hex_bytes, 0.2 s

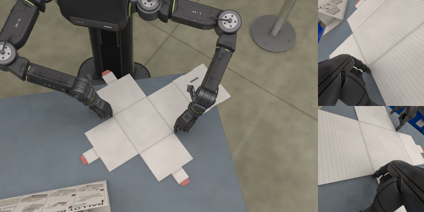R -155 1471 693, -18 98 5, 95 19 -27, 53, tips 13 -4 104, 13 86 105, 5 36 63, -8 34 56, -18 33 50. L 192 1470 643, 15 98 10, 77 -18 62, 52, tips 13 4 104, 13 -84 105, 5 -36 63, -8 -34 56, -18 -33 50. Base. Camera 1489, 5 90 44, 100 -6 0

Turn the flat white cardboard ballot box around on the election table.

7F38007FF8008008006078008008008017ED7FA80080080080080080080080080091F91182A807817788605800800800800800800800800800800800800800800800800800800
